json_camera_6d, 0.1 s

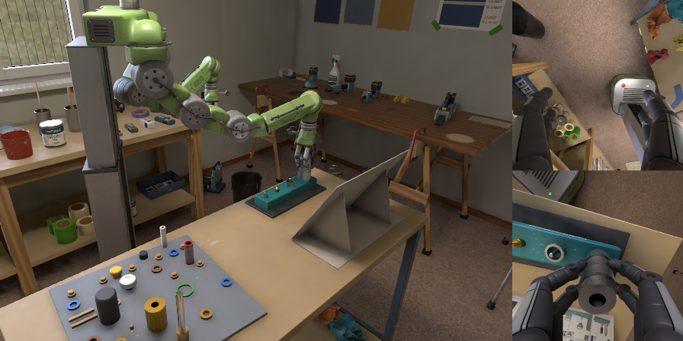R 199 -28 1511, -3 90 44, 50 -36 78, 26, tips 19 -21 146, 18 21 146, -18 21 146, -18 -20 146. L -220 -262 1853, -3 90 44, 25 43 -87, 126, tips 18 74 147, 18 -74 147, -18 -74 147, -18 74 147. Base. Camera 751, 2 -90 -44
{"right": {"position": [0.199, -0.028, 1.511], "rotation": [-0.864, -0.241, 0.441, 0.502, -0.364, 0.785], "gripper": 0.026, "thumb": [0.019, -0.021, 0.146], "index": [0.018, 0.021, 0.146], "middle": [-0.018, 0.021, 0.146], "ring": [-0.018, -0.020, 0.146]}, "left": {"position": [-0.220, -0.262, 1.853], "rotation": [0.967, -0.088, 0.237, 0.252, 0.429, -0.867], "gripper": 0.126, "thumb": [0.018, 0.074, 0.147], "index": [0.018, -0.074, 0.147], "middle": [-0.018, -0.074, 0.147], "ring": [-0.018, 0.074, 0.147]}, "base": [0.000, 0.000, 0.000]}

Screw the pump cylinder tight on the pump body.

{"right": {"position": [0.199, -0.029, 1.510], "rotation": [-0.528, -0.386, 0.757, 0.849, -0.207, 0.486], "gripper": 0.011, "thumb": [0.018, -0.010, 0.142], "index": [0.018, 0.004, 0.140], "middle": [-0.018, 0.002, 0.139], "ring": [-0.018, -0.003, 0.140]}, "left": {"position": [-0.221, -0.262, 1.853], "rotation": [0.967, -0.089, 0.237, 0.252, 0.430, -0.867], "gripper": 0.126, "thumb": [0.018, 0.074, 0.147], "index": [0.018, -0.074, 0.147], "middle": [-0.018, -0.074, 0.147], "ring": [-0.018, 0.074, 0.147]}, "base": [0.000, 0.000, 0.000]}
